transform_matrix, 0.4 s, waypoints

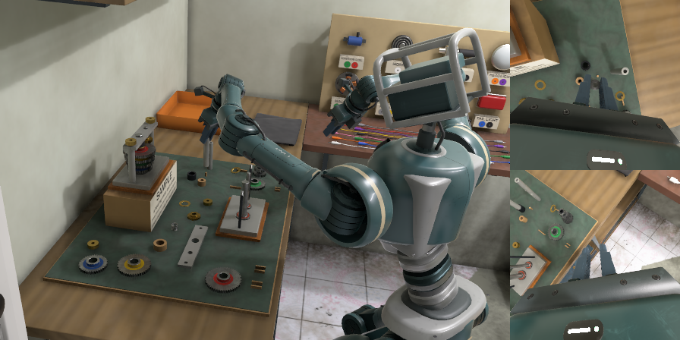R 422 -139 220, 56 0 -83, 0 -100 1, 18. L 678 148 161, 39 11 -91, 25 -97 -1, 17. Base. Camera -514 1008 825, 66 -59 -46, -64 -77 8
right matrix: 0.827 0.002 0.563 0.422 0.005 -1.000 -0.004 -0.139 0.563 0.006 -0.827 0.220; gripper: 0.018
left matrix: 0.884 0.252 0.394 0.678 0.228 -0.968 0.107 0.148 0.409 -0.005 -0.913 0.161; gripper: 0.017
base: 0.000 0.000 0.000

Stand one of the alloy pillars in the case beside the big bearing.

right matrix: 0.827 0.002 0.563 0.422 0.005 -1.000 -0.005 -0.138 0.563 0.007 -0.827 0.220
left matrix: 0.848 0.436 0.301 0.610 0.407 -0.900 0.158 0.222 0.340 -0.011 -0.940 0.169; gripper: 0.000
